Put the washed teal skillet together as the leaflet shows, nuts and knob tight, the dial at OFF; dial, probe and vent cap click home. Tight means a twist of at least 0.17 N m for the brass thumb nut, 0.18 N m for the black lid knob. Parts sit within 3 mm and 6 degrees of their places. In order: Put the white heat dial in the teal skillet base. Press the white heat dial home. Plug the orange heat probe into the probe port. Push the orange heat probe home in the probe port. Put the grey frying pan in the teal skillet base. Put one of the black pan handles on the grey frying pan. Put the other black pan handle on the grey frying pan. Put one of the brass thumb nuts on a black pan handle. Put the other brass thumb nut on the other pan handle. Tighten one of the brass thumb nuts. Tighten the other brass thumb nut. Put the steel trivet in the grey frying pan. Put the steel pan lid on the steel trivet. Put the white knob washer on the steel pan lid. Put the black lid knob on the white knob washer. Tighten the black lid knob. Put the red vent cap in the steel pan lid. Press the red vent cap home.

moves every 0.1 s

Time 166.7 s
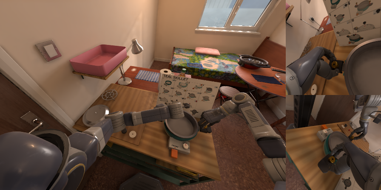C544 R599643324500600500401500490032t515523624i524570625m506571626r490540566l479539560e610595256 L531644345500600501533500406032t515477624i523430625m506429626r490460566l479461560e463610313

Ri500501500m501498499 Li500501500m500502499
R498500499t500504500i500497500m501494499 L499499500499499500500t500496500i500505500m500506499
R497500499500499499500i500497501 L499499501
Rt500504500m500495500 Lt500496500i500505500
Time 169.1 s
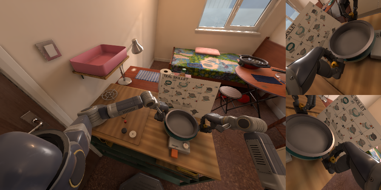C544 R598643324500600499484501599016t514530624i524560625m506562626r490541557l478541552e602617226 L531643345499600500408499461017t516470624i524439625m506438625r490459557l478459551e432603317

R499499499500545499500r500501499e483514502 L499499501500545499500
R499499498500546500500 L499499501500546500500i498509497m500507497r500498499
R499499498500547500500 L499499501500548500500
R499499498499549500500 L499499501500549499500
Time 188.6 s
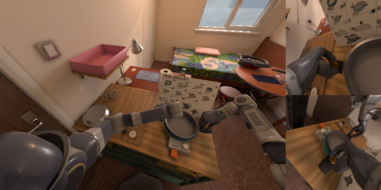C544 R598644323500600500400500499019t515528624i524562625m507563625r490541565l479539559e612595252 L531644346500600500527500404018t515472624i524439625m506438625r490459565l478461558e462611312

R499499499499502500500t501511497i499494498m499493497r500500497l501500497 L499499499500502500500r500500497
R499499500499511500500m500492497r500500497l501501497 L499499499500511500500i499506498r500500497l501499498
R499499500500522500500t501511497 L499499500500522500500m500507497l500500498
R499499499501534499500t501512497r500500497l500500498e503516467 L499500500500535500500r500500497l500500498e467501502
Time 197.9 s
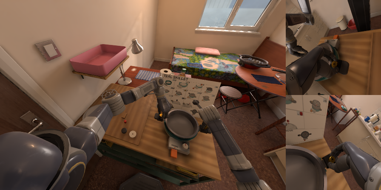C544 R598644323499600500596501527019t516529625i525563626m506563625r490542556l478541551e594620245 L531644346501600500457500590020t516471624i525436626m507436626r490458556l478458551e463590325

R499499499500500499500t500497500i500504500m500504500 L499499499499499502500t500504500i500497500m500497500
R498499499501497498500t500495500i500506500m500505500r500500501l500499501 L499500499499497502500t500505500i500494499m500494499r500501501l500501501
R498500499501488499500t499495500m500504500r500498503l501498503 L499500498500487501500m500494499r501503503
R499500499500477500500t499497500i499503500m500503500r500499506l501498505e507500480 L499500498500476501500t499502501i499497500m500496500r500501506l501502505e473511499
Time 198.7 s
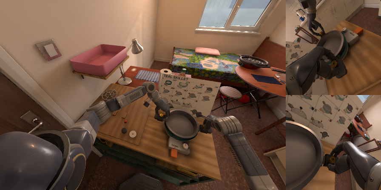C544 R598644323500600499557500582032t515523624i524570626m506570625r490540562l479539556e600619229 L531644346498600500408499539032t515477624i524430625m507429625r490460562l478461556e443600321

R499499499501454501500r500500502l500500502 L500499498500450499500r500500502l501501503
R500499499500455501500r500500502 L500499498500452499500r500500502l500500502
R500499500500456500500r500500502l501500502 L500499499500453499500r500500502
R500499500501456500500 L500499500500454500500
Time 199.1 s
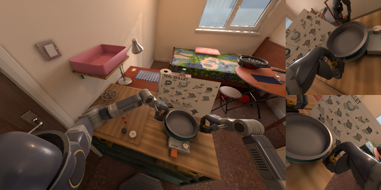C544 R598644323500600500485500599032t515523624i524570626m506570625r490540565l479539559e607612222 L531644346500600499408500460033t515477624i524430625m507429625r490460565l479461559e433606315

R500499500500455501500 L500500499499452500500
R500499500500453501500 L500500499500450500500e522513494
R500499500501452501500 L499500500500449500500
R499499499501451500500 L499499500500448501500
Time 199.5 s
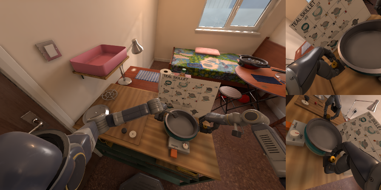C544 R599645323500600500425500566032t515523624i524570626m506570625r490540566l479539559e613604231 L531644346502600499459500409033t515477624i524430625m507429625r490460566l479461559e441613312

R498498499501457500500e506479538 L498500500500454501500e540501503
R498498500500466500500 L499500499500463501500
R498499500500478500500 L498500499500476501500
R498499499
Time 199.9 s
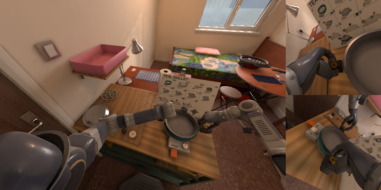C544 R598644323499600500404499529032t515523624i524570626m506570625r490540566l479539559e614597244 L531644346502600500503500400033t515477624i524430625m507429625r490460566l479461559e455613312

L498499499
hold
Rt500501500i500498500 Li500501500m500501500
Rt500506500i500494500m500495500 L499500499500500501500t500496500i500505500m500505500
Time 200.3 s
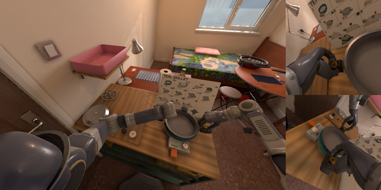C544 R598644323499600500404499528031t515523624i524570626m506570625r490540566l479539559e614597244 L531644346501600500504500400032t515477624i524430625m507429625r490460566l479461559e455613312

R499499499500499499500 L499499499501499501500m500505500
R499499499t500505500i500494500 L499499499501499501500t500496500i500505500m500505500
Rt500505500i500494500m500495500 Lt500496500i500505500m500506500
Rt500500499i500494500 Li500505500m500505500
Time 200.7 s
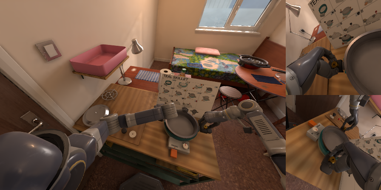C544 R598644323500600500404500527019t515529625i524562626m506564625r490540566l479539559e614596244 L531644346500600501505501400021t515472624i524437626m507437626r490460566l479461559e456613312

Ri500499499m500498500 Lt500496500i500505500m500506500
Rt501512497i499493498m500496498r500500499l500500499 Lt500495499i499503499m500503499
Rt502523493i498489496m500492496r500500497l500500498 Lt501484495i499508497m499507496r500499498l500499498
Rt503530489i497485494m500488494l501500497 Lt503474490i498512495m499511493r500500497l501500497
Rr500500497 Lt503473490i498513495m499512494l501499497
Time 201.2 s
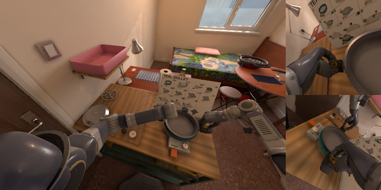C544 R598644323500600500404500527016t515531624i524561626m506563625r490540563l479539558e614597244 L531644346500600500505500400016t515470624i524439625m506439625r490459564l479461558e456613312

Ri497485494r500500497l501501497 Lt503473490i497514495m499513494r500500497l501499497
Lr500500497
R499499499500507500500r500500497l500500498 L499499500500507500500l500500498
R499499499500519500500r500500497l500500498 L499499500500517500500r500500497l500500498
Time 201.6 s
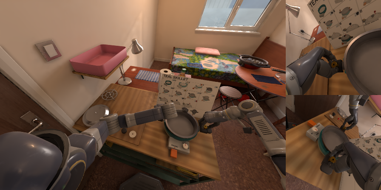C544 R598644323500600500405500531016t515531624i523561625m506563625r490540560l479540555e614597243 L531644346500600500501500400016t515470624i523439625m505440624r490460561l479460554e455613312

R499499499500534499500e500514470 L499499499500530500500e473499502
R499499500500546499500 L499499499500541500500m501512495r500499497l500499498
R499499500500551500500t504527490m499487495r500501498l500501498 L498499499500545500500
R500499499501551500500e491516468 L499499499500545499500e467491502
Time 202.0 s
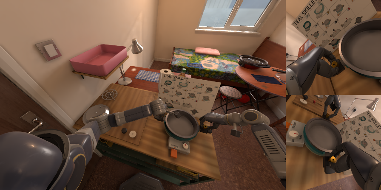C544 R598644323500600499440501580016t514531624i523561625m506563625r490540558l479540553e613605228 L531644346499600500449500414016t516470624i523438625m506439625r490459558l478459552e442612312

R500499499500550500500 L499499499500544499500t501474490i498515495r500499499l500499499
R500499499500550500500m500487494r499501499l500501499 L499499500500544500500
R500499499500551500500 L499499500500544500500
R500500499500551500500 L498499500499545500500r499499499
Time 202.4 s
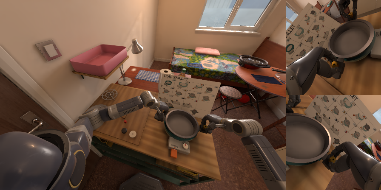C544 R598644323500600499511501599016t514532624i523562625m506563625r490542556l478541551e607612222 L531644346499600501407500463016t516470624i524438626m507439625r490458557l478458551e433606315

R500499499500550499500r500502499 L498499500499546500500
R500499499500542499500 L498499500500547499500
R501499499500533499500e492505523 L499499499500546499500
R501499498500528499500 L499499499499538500500
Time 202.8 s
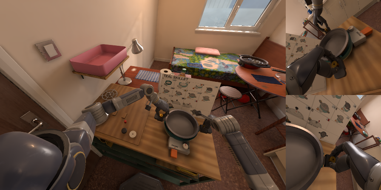C544 R598644323499600500562500578016t513532624i523561625m507564625r490543556l478541551e601618230 L531644346500600501403500522016t516469624i524438626m507439625r490458556l478458551e439600320

R501499498499527500500 L499499499499529500500
R501499498499528500500t507526490m499486494 L499499498500525500500t499474490i498516494r500499499
R501499498499528499500e495498526 L498499498500524500500
R501499497500528500500t509526490 L498499498500525501500
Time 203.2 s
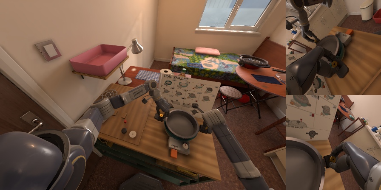C544 R598644323500600500590500543016t512532624i524561625m507564625r490543556l478541551e597619240 L531644346501600500424501565016t518469624i524437626m507439625r490457556l478458551e449595323

R501499497500525500500 L498499498500525501500t497474490
R501499497499515500500 L498499498500525501500
R500499497499506500500t511527489i498486495m498485493 L498499498500522501500e528484504
L498498497500514501500t494475490
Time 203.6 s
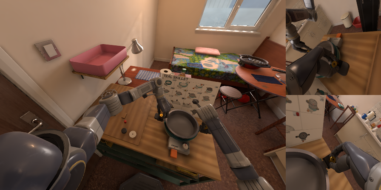C544 R598644323500600500598500520015t511532624i524560625m507564625r490543556l478541551e595618246 L531644346501600500450501587015t520469624i525437626m506440625r490457556l478458551e460590325

L497498497
Rt512527489
hold
Lt496476490i496518493m500510495
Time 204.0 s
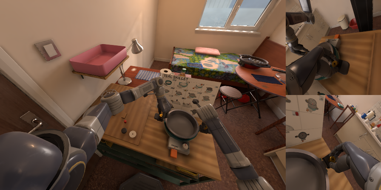C544 R598644323500600500598500520014t512532624i526560625m505562624r490543556l478541551e595618246 L531644346501600500454500589015t515468624i525437626m506440625r490457556l478458551e461589325

Rt512527489i495485494m500487494 L499499499500500500500
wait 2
Lt500476491m500510496
L499499499500500500500
Rt513527489m501488495
hold
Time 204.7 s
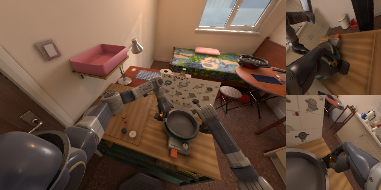C544 R598644323500600500598500520015t513532624i524561626m506563625r490543556l478541551e595618246 L532644346502600500453501588015t514468624i525437626m506440625r490457556l478458551e462589326

Lt501476490
Rt512524491i497486495m500489495 Lt501479492i496516494m500508496
Rt505510497i499494498m500495498 Lt500491497i498507498m500504498
Rt500499500i500501500m500501500 Lt500501500i500499500m500499500
Rt500498500i499502500m500502500 Lt500502500i500498500m500498500
Rt500498500i499503500m500503500 Lt499503500i500497500m500497500
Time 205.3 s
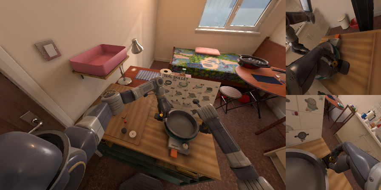C544 R598644323500600500598500520020t512529624i525563626m506564625r490543556l478541551e595618246 L532644346502600500454501589018t514470624i526435626m506439625r490457556l478458551e462589326

Rt501497500i500503500m500504500 Lt499503500i500497500m500496500
R499499500t502492500i500509500m500508501r500498504l500499503 Lt500508500i499492499m500489500r500502504l501502502
Rt502493500m500506500 Lt501506501i499494500m500490500r500501504l501502503
Rt502496500i499505499r500498507l501498506 Li499497500m500494500r500502507l501502506
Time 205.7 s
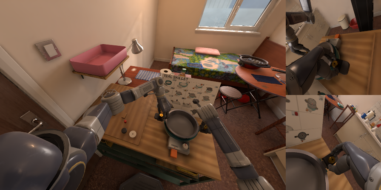C544 R598644323500600500598500520035t514522624i524572626m506571625r490541559l478540553e595618247 L532644346501600500454501589035t514477624i525427626m506428625r490458559l479460553e462589326

Ri499501500m500501500r500500504l500499504 Li499500500
Rr500500504l500500502 Lr500500503l500501503
Rr500500502l500500502 Lr500500502l500500502
Rr500500502l501499503 Lr500500502l500500502
Rr500500502
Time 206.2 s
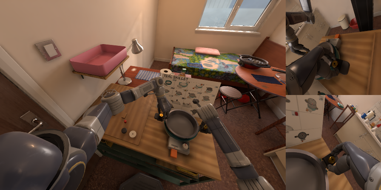C544 R598644323500600500598500520035t515522624i524572626m506572625r490541564l478539558e595618247 L532644346501600500454501589035t514478625i524428625m506428625r490459564l478461558e462589326

Lr500500502
Rr500499501
hold
L499499498
L499499498500501501500
hold
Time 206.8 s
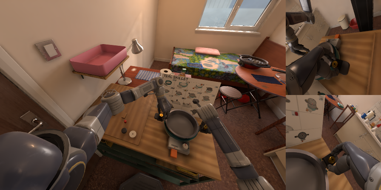C544 R598644323500600500598500520035t515522624i524572626m506572625r490540566l479538560e595618247 L532644346501600500454500589035t514478625i524428625m506428625r490459566l478461559e462589326

hold
hold
Le504503498
Le506509496
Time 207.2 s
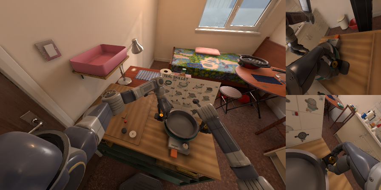C544 R598644323500600500598501520035t515522624i524572626m506572625r490540566l479538560e595618247 L532644346500600500455500589035t514478625i524428625m506428625r490459566l478461559e463589325

Le508513494
Le509513493
Le509511493
L499499499e510510493
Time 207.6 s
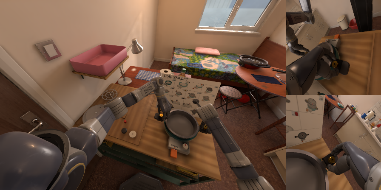C544 R598644323500600500598500520035t515522624i524572626m506572625r490540566l479538560e595618247 L532644346501600500454500589035t514478625i524428625m506428625r490459566l478461559e465595322

Le510510493
hold
hold
hold
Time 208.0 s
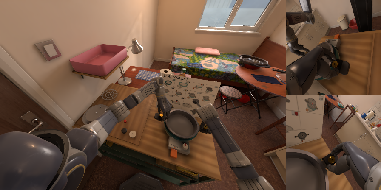C544 R598644323499600500598501520035t515522624i524572626m506572625r490540566l479538560e595618247 L532644346501600500455500589035t514478625i524428625m506428625r490459566l478461559e467598320

R499490499t500498500i500502500m500502500 L498489498t501502500i500498500m500498500
R500481498500498500500 L494479497500499500500t501506500i500495500m500495500
R504479494500491500500 L478478495499491499500m500495500
R509482490500483500500 L462483493497482498500t500504500
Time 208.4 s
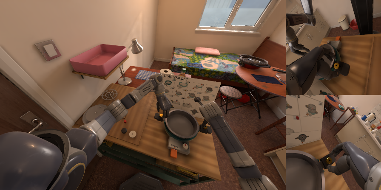C544 R599638322499600500597501525039t515520624i524574626m506574625r490540566l479538560e597617246 L528637345501600500450501586043t515482625i524424626m506424625r490459566l478461559e462599320

R510486487500477499500 L450488492496476497500
R511490485500474499500e512500466 L446491492496474497500e447531476
R512493485500474500500e510499464 L445492492496473497500e447525472
R514493486500474500500e507499465 L446492492497474496500e448519469
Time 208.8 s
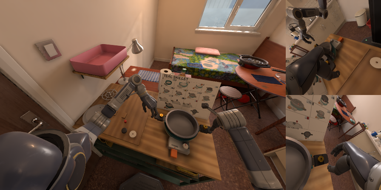C544 R605633316500600500581500558039t515520624i524574626m506574625r490540566l479538560e602617232 L506633342507600496421508561046t515484625i524423626m506423625r490459566l478461559e439613311

R513493486500474500500e505498467 L446493492497474496500e455519463
R513493485500474500500e504497468 L446493491497474496500e460517460
R513493485500474500500e504495471 L445493491498474496500e469516457
R514493485500474500500e504493474 L445492492499473496500e481518456
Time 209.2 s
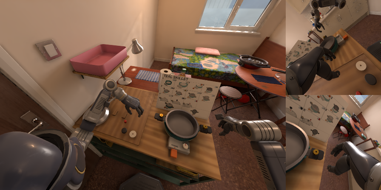C544 R610631310500600500552500585039t515520624i524574626m506574625r490540566l479538560e604615219 L483630339515599497405515526046t515484625i524423626m506423625r490459566l478461559e421621293

R514493485500474500500e505492478 L447492496499473496500e491516459
R513493486500474501500e506490481 L452493503499475496500e495511470
R513493486500474501500 L468495521499480497500e494500493
R513493486500474500500 L486497541500486498500
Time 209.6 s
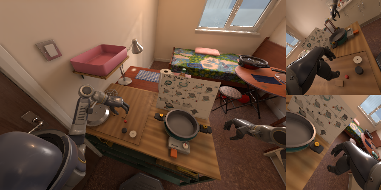C544 R616628305500600500516500599039t515520624i524574626m506574625r490540566l479538560e606611211 L464627343522598502403522489046t515484625i524423626m506423625r490459566l478461559e418626281

R513493486500474500500 L497500552500491499500
R513494486500473500500 L499503553501491499500
R513493485500473500500 L491507550502487498500
R513492485501474500500 L479510546502481497500
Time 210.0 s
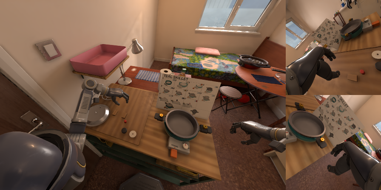C544 R621625299500600500481500598039t515520624i524574626m506574625r490540566l479538560e610606207 L463628362523597505406524476046t515484625i524423626m506423625r490459566l478461559e416620291

R512492485501474500500 L470513542502477496500
R511493486500474500500e513482506 L465514539503475496500
R510494488500477500500 L464515538503474497500
R509495490500483500500 L464515537504474497500
